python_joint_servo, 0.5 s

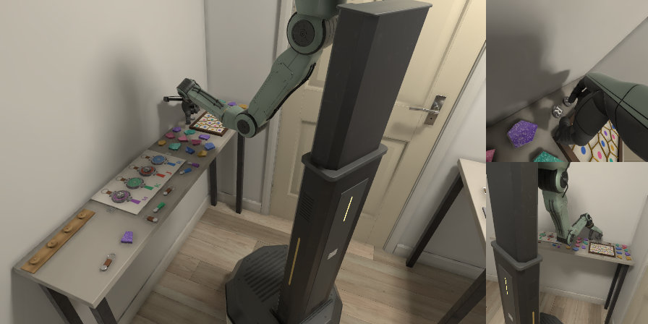R joints -16 22 80 -31 -75 51, 717 91 31, 6 -4 -100, 83 -55 7, 23, tips 23 27 128, 22 85 130, 8 53 90, -13 48 79. Torso joints 714. Base. Camera -522 680 787, 64 -48 -60, -58 -81 3
arm.servo_j([-0.288, 0.391, 1.389, -0.546, -1.310, 0.883])
arm.gripper.move(0.023)
arm.move_thumb(0.023, 0.027, 0.128)
arm.move_index(0.022, 0.085, 0.130)
arm.move_middle(0.008, 0.053, 0.090)
arm.move_ring(-0.013, 0.048, 0.079)
torso.move(0.714)
base.move(0.000, 0.000, 0.000)

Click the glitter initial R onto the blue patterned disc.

arm.servo_j([-0.287, 0.417, 1.284, -0.554, -1.237, 0.918])
arm.move_middle(0.008, 0.053, 0.089)
arm.move_ring(-0.013, 0.048, 0.080)
